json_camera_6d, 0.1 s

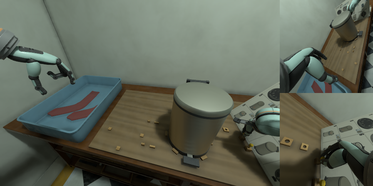R 501 193 515, 5 82 57, 71 -43 56, 2, tips 13 32 104, 21 50 105, 5 44 104. L -235 -21 315, 5 83 56, -71 42 -56, 41, tips 13 -3 104, 13 -76 106, 5 -37 62. Base. Camera 1332, -5 -82 -56
{"right": {"position": [0.501, 0.193, 0.515], "rotation": [-0.703, -0.374, 0.605, 0.710, -0.426, 0.561], "gripper": 0.002, "thumb": [0.013, 0.032, 0.104], "index": [0.021, 0.050, 0.105], "middle": [0.005, 0.044, 0.104]}, "left": {"position": [-0.235, -0.021, 0.315], "rotation": [0.702, 0.371, -0.608, -0.710, 0.424, -0.562], "gripper": 0.041, "thumb": [0.013, -0.003, 0.104], "index": [0.013, -0.076, 0.106], "middle": [0.005, -0.037, 0.062]}, "base": [0.000, 0.000, 0.000]}

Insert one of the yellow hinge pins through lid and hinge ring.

{"right": {"position": [0.501, 0.192, 0.515], "rotation": [-0.703, -0.375, 0.605, 0.710, -0.426, 0.561], "gripper": 0.000, "thumb": [0.013, 0.037, 0.103], "index": [0.019, 0.043, 0.103], "middle": [0.005, 0.043, 0.104]}, "left": {"position": [-0.235, -0.021, 0.315], "rotation": [0.702, 0.371, -0.608, -0.710, 0.424, -0.562], "gripper": 0.041, "thumb": [0.013, -0.003, 0.104], "index": [0.014, -0.076, 0.105], "middle": [0.005, -0.037, 0.062]}, "base": [0.000, 0.000, 0.000]}
